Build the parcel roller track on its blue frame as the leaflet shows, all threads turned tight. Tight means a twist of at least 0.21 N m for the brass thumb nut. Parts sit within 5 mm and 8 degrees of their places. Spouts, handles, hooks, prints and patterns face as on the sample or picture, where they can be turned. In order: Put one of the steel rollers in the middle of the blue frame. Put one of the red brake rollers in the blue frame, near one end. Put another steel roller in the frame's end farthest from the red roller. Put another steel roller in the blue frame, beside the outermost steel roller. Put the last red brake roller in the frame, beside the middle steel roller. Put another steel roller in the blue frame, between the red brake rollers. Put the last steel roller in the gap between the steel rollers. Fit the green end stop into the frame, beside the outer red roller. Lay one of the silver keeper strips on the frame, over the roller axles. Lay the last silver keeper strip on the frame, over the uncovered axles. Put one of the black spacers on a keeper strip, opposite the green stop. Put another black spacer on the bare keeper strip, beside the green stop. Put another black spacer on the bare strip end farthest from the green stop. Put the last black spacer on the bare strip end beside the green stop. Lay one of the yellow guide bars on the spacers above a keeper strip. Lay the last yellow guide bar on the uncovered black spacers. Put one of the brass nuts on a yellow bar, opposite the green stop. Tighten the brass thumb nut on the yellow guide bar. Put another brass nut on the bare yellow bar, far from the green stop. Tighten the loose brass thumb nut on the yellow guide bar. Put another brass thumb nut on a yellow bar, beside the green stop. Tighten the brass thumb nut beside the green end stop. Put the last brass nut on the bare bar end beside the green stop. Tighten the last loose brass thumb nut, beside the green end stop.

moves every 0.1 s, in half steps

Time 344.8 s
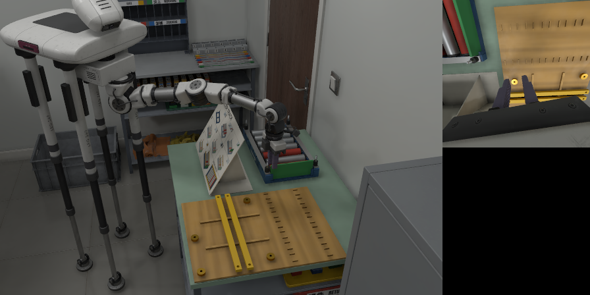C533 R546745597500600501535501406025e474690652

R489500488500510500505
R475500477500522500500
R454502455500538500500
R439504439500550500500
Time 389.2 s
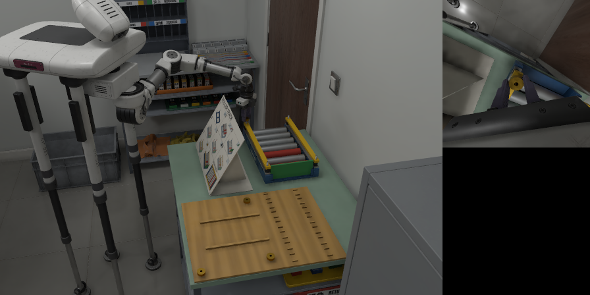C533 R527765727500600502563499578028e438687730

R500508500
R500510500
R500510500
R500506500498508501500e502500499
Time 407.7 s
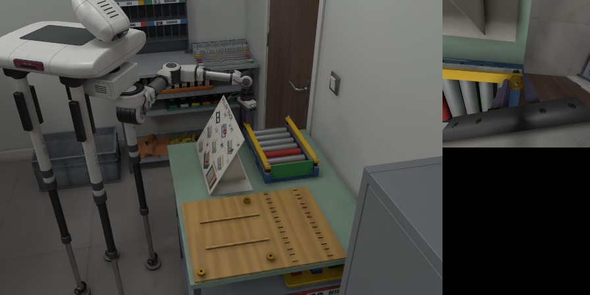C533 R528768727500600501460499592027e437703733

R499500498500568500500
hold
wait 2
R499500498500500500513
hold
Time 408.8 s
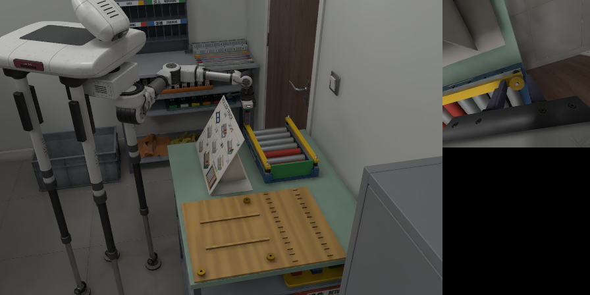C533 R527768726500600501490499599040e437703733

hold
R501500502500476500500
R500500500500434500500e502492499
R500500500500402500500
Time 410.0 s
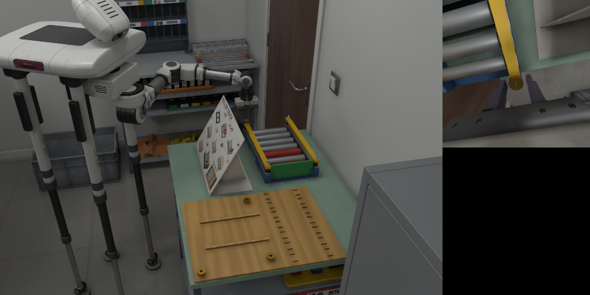C533 R528768726500600500405500470040e437701733

R500500500500390500500e504488498
R500500500500390500500
R500500500500390500500
R500500500500390500500e504490498
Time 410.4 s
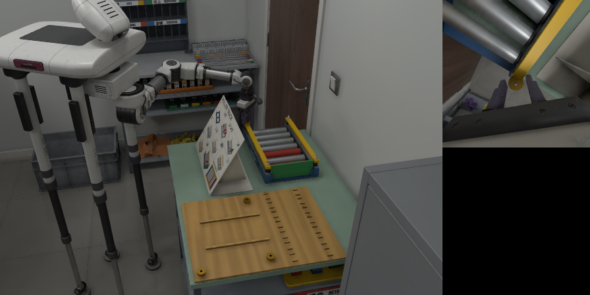C533 R528768726500600500445500416040e437699732

R500500500500390500500
R500500500500390500500
R500500500500390500500e504492498
R500500500500390500500
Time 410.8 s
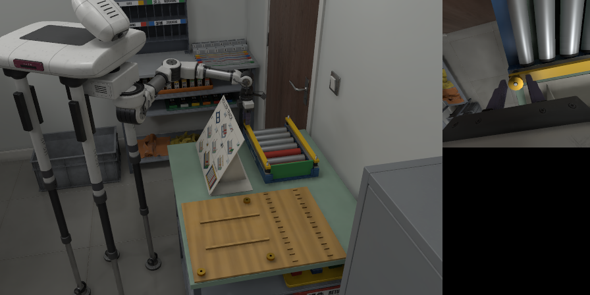C533 R528768726500600501530501405040e437697732

R500500500500390500500e501486497
R500500500500390500500
R501498502500390500500e503486496
R500500500500390500500
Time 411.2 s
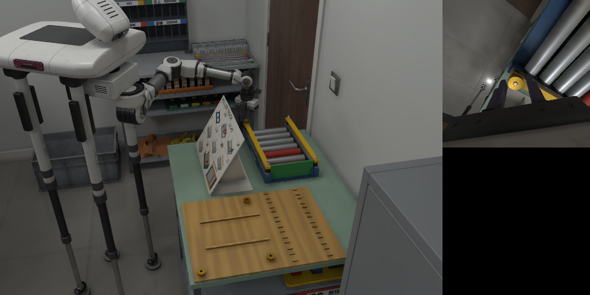C533 R528768726500600501588501453040e438695731

R498500501500390500500e501484497
R500500500499390498500
R500500500499390498500e501484497
R498502501500390500500
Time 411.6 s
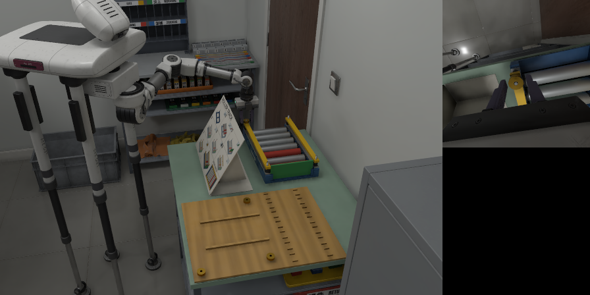C533 R528768727500600501595500530040e438692731

R500500500500390500500e502482495
R500500500500412500500
R500500500500454500500
hold
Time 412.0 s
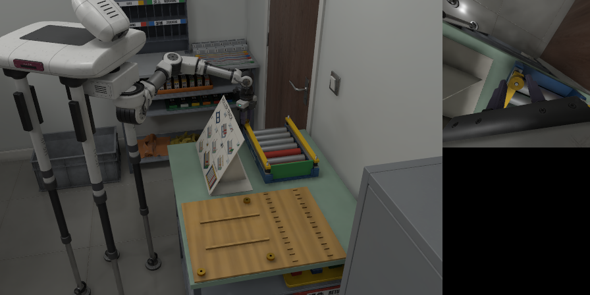C533 R528768727500600501563500578040e439690730

hold
R500500500500500500477
hold
hold
hold
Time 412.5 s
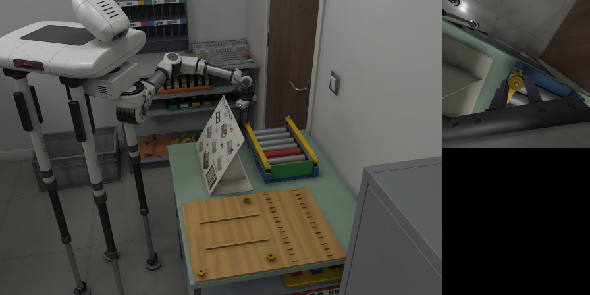C533 R528768727500600501562500578033e439690730

hold
hold
R500500500500524500490
R500500500500566500490e499508503
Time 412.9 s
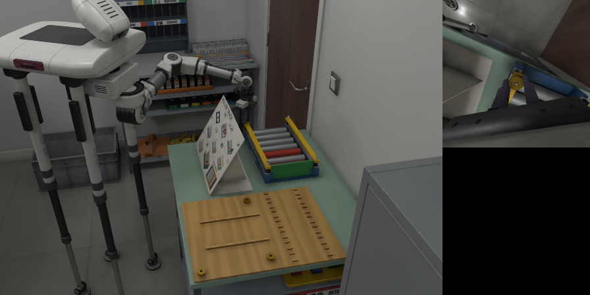C533 R528768727500600501566499575027e439690730

R500500500500598500500
R500500500500608500500e497512504
R500500500500610500500
R500500500500610500500e499512503
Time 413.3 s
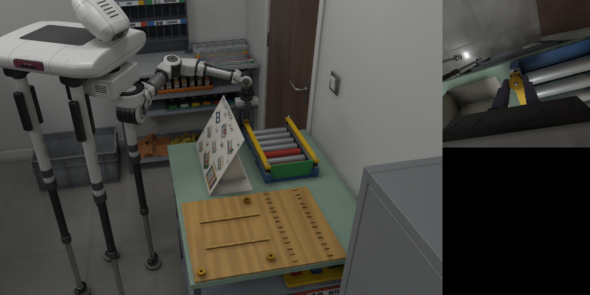C533 R528768727500600501599500511027e438693731

R500500500500610500500
R502500499500610500500e499514503
R502500499500610500500
R502500499500610500500e503508501
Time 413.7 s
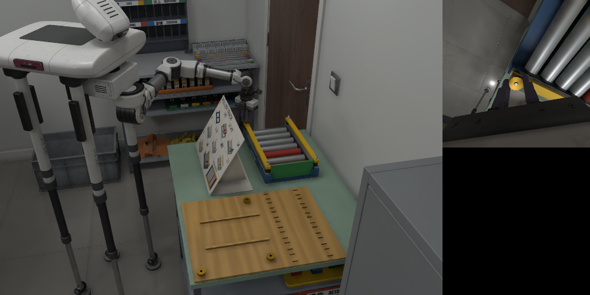C533 R528768727500600500578500438027e438696732

R501500497500610500500
R501500497500610500500e498506501
R501500497500610500500
R501500497500612500500e504508500
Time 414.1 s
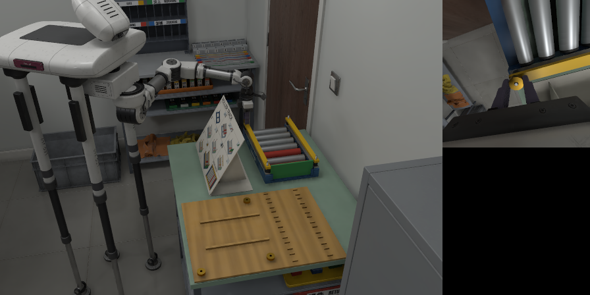C533 R528768727500600500502500400027e437698732

R501500497500612500500
R501500497500610500500e498508501
R501500497500610500500
R501500497500610500500e500504500
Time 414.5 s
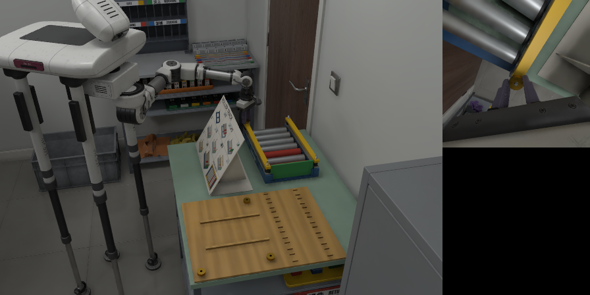C533 R528769727500600500431500428027e437700732

R501500497500610500500
R501500497500610500500e500502500
R499500498500610500500
R499500498500612500500
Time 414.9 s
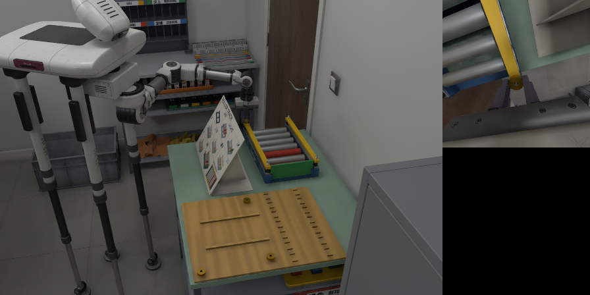C533 R528769727499600500400499498027e437701733

R499500498500612500500e498506501
R499500498500610500500
R499500498500610500500e498504501
R499500498500610500500
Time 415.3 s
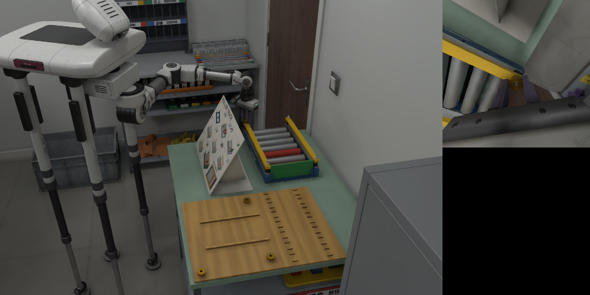C533 R528769727499600501428499569027e437703733

R499500498500610500500e498504501
R499500498500610500500
R499500498500588500500e500498500
R499500498500546500500
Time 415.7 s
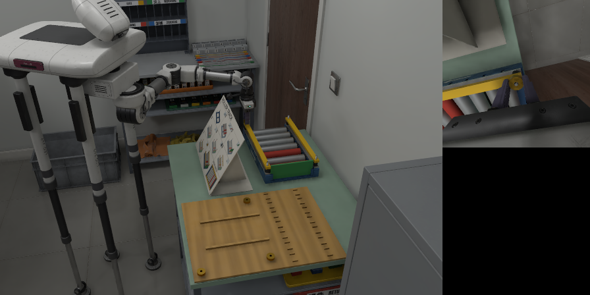C533 R528769727500600501483499599027e437703733

hold
hold
R499500498500500500513
hold
hold
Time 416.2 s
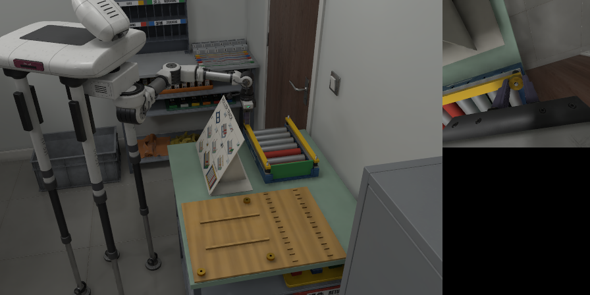C533 R528769727500600501489499599027e437703733

hold
hold
hold
R500500500500492500500
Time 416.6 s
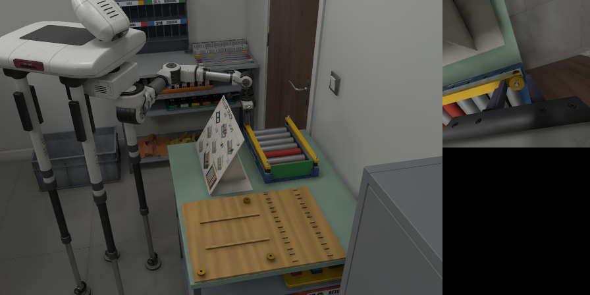C533 R528769726500600501489499599040e437703733

R500500500500456500500
R500500500500416500500e500500500
R500500500500394500500
R500500500500390500500e502494499
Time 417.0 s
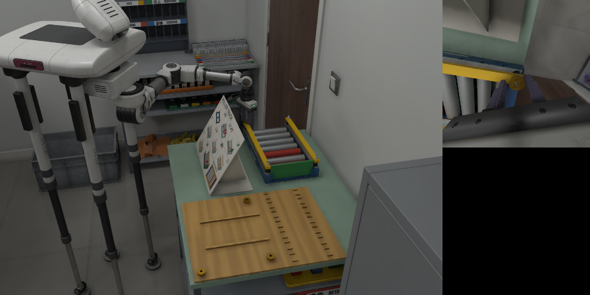C533 R527769726499600501436499576040e437703733

R500500500500390500500
R500500500500390500500e502492499
R500500500500390500500
R500500500500390500500e504486498
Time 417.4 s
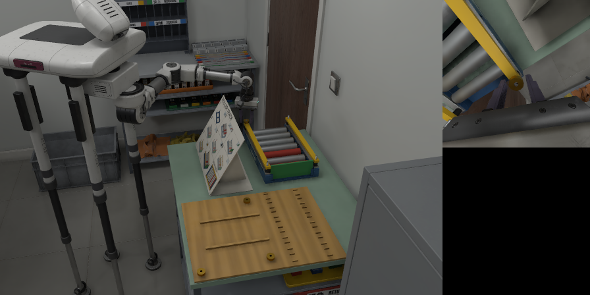C533 R527769726499600500400499509040e437702733

R500500500500390500500
R500498500500390500500
R500500500500390500500e502494499
R500500500500390500500
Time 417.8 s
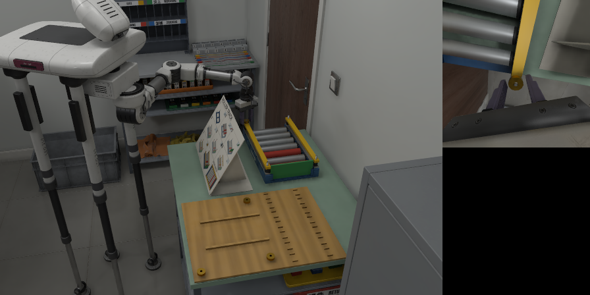C533 R527769726499600500418500443040e437700732

R502500499500390500500e504492498
R500500500500390500500
R501500502500390500500e504490498
R501500502500390500500
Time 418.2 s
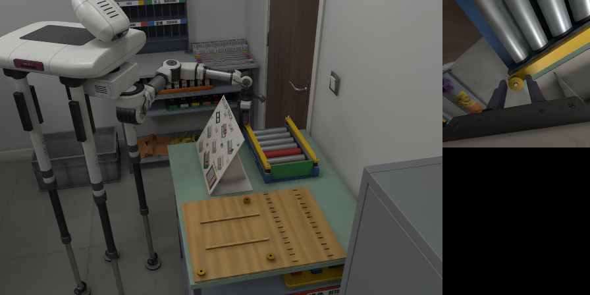C533 R528769727500600500491500400040e437699732

R500500500500390500500e505486497
R499500498500390500500
R500500500500390500500e499488498
R500500500500390500500
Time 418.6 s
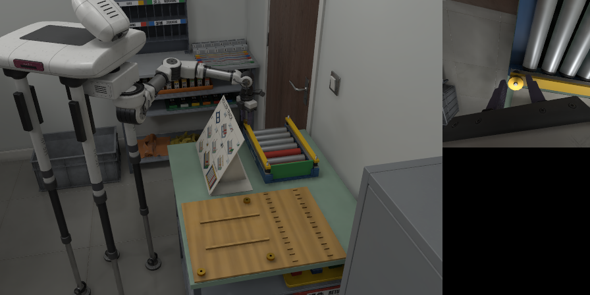C533 R528769727500600501564501423040e438697732

R500500500500390500500e501486497
R500500500500390500500
R498500501500390500500e501486497
R500500500500396500500
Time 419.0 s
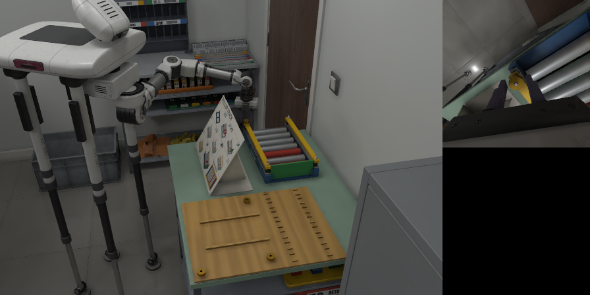C533 R527769727500600501600500491040e438694731

R500498500500432500500
hold
hold
R500502500500500500477
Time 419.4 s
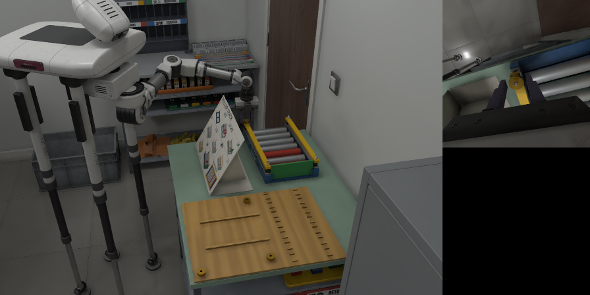C533 R528768727500600501599500512040e438694731

hold
R500500500
hold
hold
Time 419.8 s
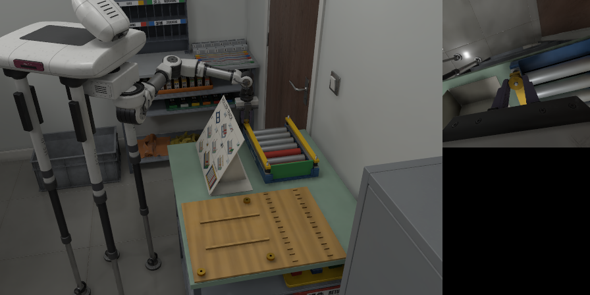C533 R528769727500600501599500512027e438694731

hold
R500500500500508500490
R500500500500542500500e498502501
R500500500500580500500
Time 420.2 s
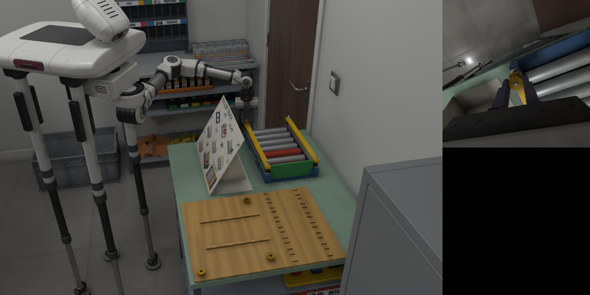C533 R528769727500600501600500500027e438694731

R500500500500602500500e501508502
R500500500500606500500
R502500499500606500500e501512502
R502500499500606500500
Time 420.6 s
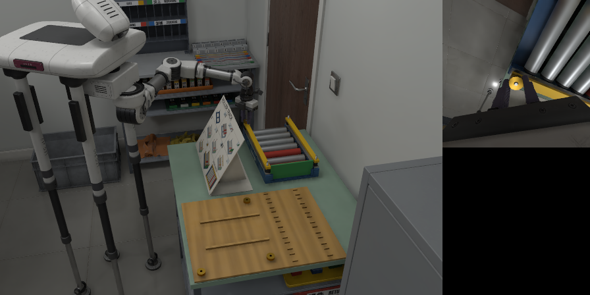C533 R527769727500600501574501433027e438696732

R502500499500606500500e503508501
R502500499500606500500
R502500499500606500500e504506500
R502500499500606500500
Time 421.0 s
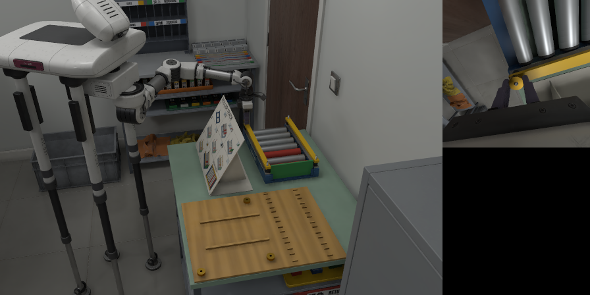C533 R527769727500600501499501400027e437698732

R502500499500606500500e500504500
R503500496500606500500
R503500496500598500500
R503500496500588500500e500504500
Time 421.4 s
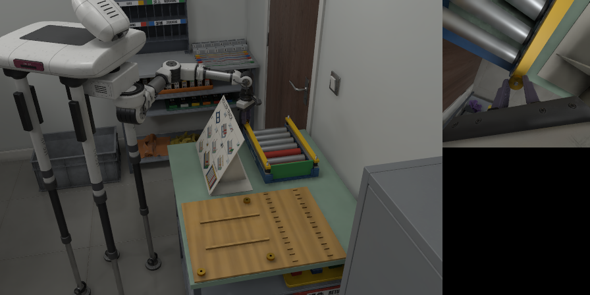C533 R527769727500600500434500425027e437700733

R501500497500574500500
R501500497500564500500
R500500496500554500500
R500500496500548500500e500502500
